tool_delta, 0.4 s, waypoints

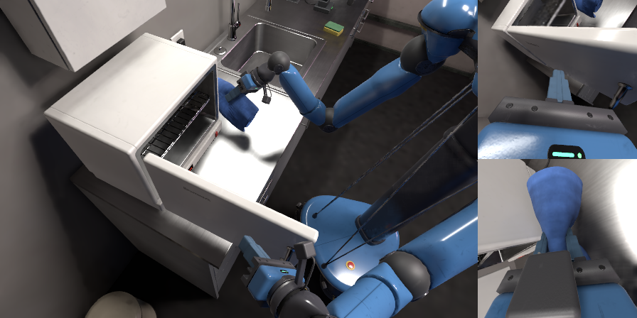R -2 725 775, -69 72 1, 57 53 63, 33. L 35 552 163, -44 49 75, 78 62 6, 0. Camera 853, 3 83 56, 100 -3 0

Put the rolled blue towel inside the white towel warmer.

R447446424514532537491 L500500500
